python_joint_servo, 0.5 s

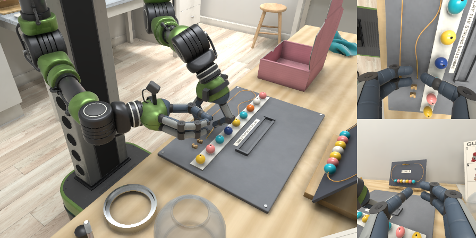R joints 17 -11 97 91 -77 -4, 559 -168 141, 94 34 0, 34 -94 0, 14, tips 0 -16 146, 12 15 147, -12 15 147. L joints -37 9 93 -25 -71 -140, 505 -39 29, 0 0 -100, 100 3 0, 13, tips 0 16 130, 12 -14 131, -12 -14 131. Torso joints 648. Base. Camera 824 -615 523, -49 65 -59, 80 60 0
right.servo_j([0.298, -0.189, 1.687, 1.585, -1.347, -0.074])
right.gripper.move(0.014)
right.move_thumb(0.000, -0.016, 0.146)
right.move_index(0.012, 0.015, 0.147)
right.move_middle(-0.012, 0.015, 0.147)
left.servo_j([-0.642, 0.157, 1.631, -0.443, -1.234, -2.442])
left.gripper.move(0.013)
left.move_thumb(0.000, 0.016, 0.130)
left.move_index(0.012, -0.014, 0.131)
left.move_middle(-0.012, -0.014, 0.131)
torso.move(0.648)
base.move(0.000, 0.000, 0.000)

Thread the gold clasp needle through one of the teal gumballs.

right.move_index(0.012, 0.015, 0.146)
right.move_middle(-0.012, 0.015, 0.146)
left.servo_j([-0.636, 0.153, 1.589, -0.439, -1.195, -2.427])
left.move_index(0.012, -0.015, 0.131)
